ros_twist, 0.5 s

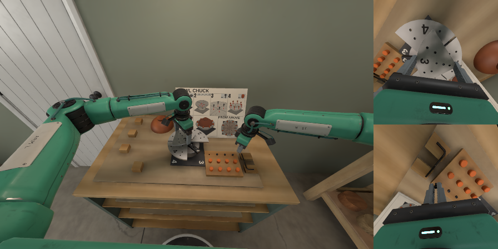R 538 -255 87, 1 0 -100, -78 63 0, 8. L 577 39 137, 0 1 -100, 80 60 1, 95. Base. Camera 140 2 602, 75 3 -66, 3 -100 0

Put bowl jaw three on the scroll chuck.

right_twist: {linear: {x: 0.000, y: -0.001, z: 0.000}, angular: {x: 0.00, y: 0.00, z: 0.00}}
right_gripper: {position: 0.000}
left_twist: {linear: {x: -0.092, y: -0.133, z: -0.007}, angular: {x: 0.00, y: 0.01, z: 0.26}}
left_gripper: {position: 0.086}
cmd_vel: {linear: {x: 0.000, y: 0.000}, angular: {z: 0.000}}
